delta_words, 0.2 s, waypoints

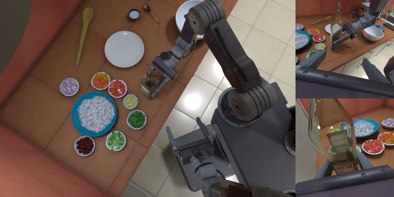R 4 1043 297, -59 50 -63, -73 0 69, 62. L 138 921 117, -25 54 80, 96 0 29, 110. Camera 1144, 0 97 24, 100 0 0

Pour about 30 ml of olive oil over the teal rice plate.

R right 1 up 27 tipaway 0 close 10 L right 1 near 1 tipaway 0 open 1
